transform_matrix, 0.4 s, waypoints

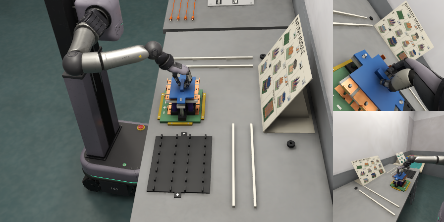R 481 -271 123, 1 0 -100, 97 25 1, 9, tips 12 28 104, 16 49 105, 4 49 105, -10 49 102. Base. Camera 907 -1632 1263, -26 70 -67, 96 27 -9
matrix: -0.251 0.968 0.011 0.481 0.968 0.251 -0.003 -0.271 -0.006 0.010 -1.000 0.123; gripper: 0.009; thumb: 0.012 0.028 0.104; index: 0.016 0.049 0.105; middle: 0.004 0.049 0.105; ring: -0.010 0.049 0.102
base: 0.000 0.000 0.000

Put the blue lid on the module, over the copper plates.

matrix: -0.252 0.968 0.011 0.481 0.968 0.252 -0.003 -0.271 -0.006 0.010 -1.000 0.112; gripper: 0.000; thumb: 0.013 0.049 0.096; index: 0.016 0.036 0.099; middle: 0.004 0.043 0.102; ring: -0.010 0.047 0.101
